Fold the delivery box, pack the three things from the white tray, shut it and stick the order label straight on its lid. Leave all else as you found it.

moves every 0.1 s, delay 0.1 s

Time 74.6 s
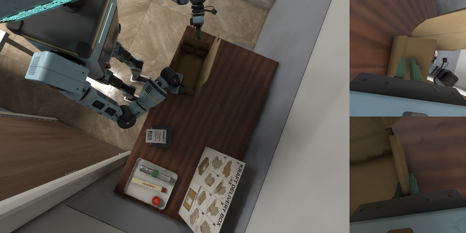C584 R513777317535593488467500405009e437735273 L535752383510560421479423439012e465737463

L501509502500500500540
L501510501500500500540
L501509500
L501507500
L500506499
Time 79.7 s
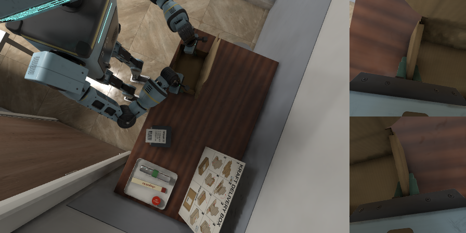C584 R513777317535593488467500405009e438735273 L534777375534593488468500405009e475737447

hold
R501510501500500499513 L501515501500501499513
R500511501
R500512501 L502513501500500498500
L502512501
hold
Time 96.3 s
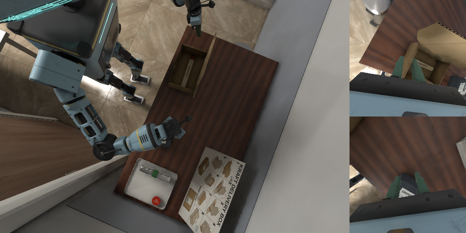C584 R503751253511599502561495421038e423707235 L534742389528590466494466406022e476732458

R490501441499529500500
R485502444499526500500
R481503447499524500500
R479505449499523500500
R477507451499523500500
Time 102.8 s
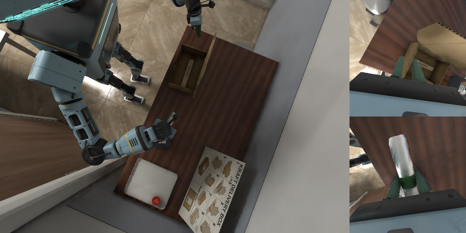C584 R489750266505600508590499457038e417708233 L534742389528590466494466406022e476732458

R510499560501491501500
R517499560
R519499559
R519499559
R519499559
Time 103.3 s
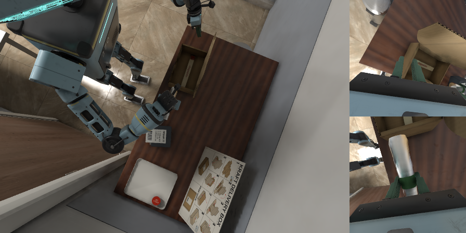C584 R497750299503599510595500468038e438715250 L534742389528590466494466406022e476732458

R520498560e539495535
R519499559e537489535
R518499555
R517499553
R516500548
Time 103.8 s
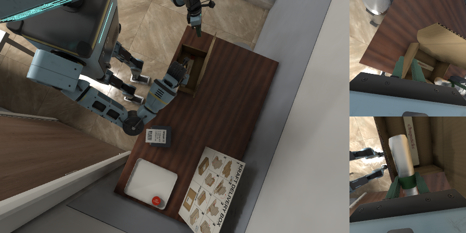C584 R507750330503599510595500468038e457713271 L534742389528590466494466406022e476732458

R514503543
R511509534
R508516525
R505530514
R502542506
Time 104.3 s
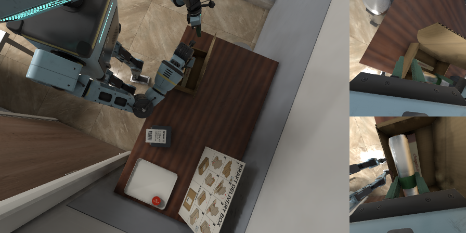C584 R513755349503599510595500468038e462715287 L534742389528590466494466406022e476732458

R500543501
R500535500
R500525500
R500516500
R499508500
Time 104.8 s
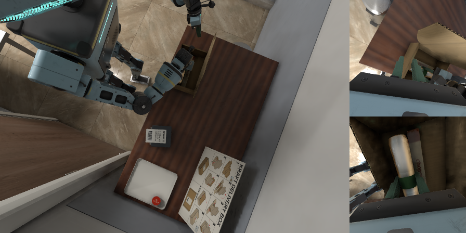C584 R514774350503599510595500468038e459721289 L534742389528590466494466406022e476732458

hold
hold
R500499499
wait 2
R500500500500500500514
hold
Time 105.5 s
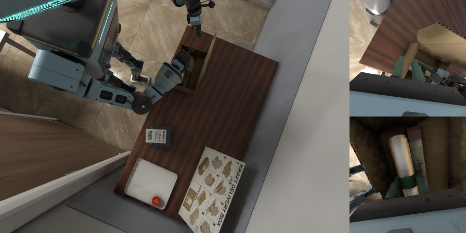C584 R514776350503599510595500468038e458721289 L534742389528590466494466406022e476732458

hold
hold
R500491499
R500476497
R499462495
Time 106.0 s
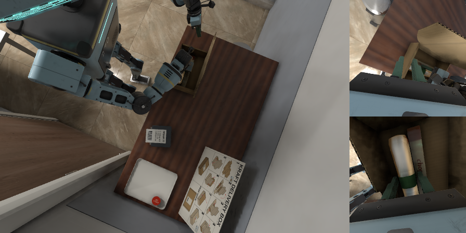C584 R514773350503599510595500468052e459720288 L534742389528590466494466406022e476732458

R497456493
R496461486
R492476477
R488488464
R484493451
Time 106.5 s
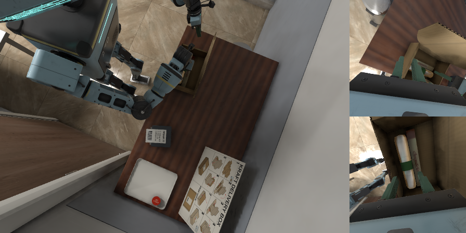C584 R511755341504599510595500468052e458716277 L534742389528590466494466406022e476732458

R482494443
R481495440
R480497440
R480498440
R482498439500501500500
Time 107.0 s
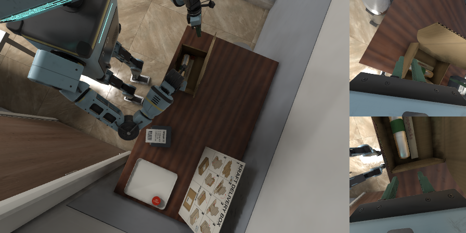C584 R500752310504599510595500468052e441714252 L534742389528590466494466406022e476732458

R486499440500504499500
R492500438500509498500
R500500437500516497500
R507500436500522496500
R512500437500527495500
